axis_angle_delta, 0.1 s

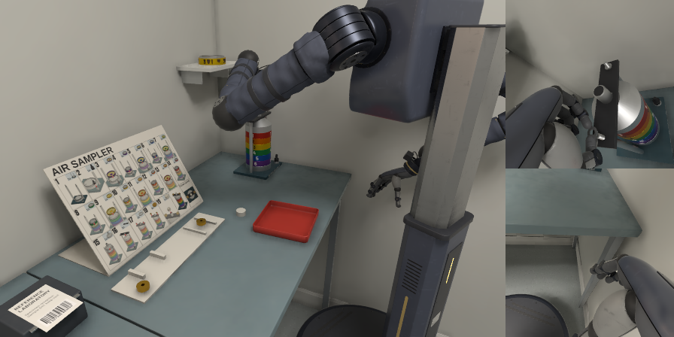R 150 -201 -13, -7 37 -93, 100 -3 -8, 96, tips 15 -12 123, 21 106 124, 4 106 125, -13 107 122, -28 104 102. L 595 71 269, 0 1 -100, -84 54 1, 3, tips 18 -33 107, 19 -58 108, 7 -44 67, -10 -41 60, -22 -40 54. Camera -404 827 572, 73 -56 -40, -61 -79 -1

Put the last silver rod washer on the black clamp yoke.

right position: 0.0 0.0 0.0; thumb: 0.0 0.0 0.0; index: 0.0 0.0 0.0; middle: 0.0 0.0 0.0; ring: 0.0 0.0 0.0
left position: 0.0 0.0 -0.1; rotation: -0.60 -0.50 -0.63 0.1; gripper: 0.0; thumb: 0.0 -0.2 -0.1; index: 0.0 0.5 -0.2; middle: 0.0 0.0 0.0; ring: 0.0 0.0 0.0; little: 0.1 0.0 0.0
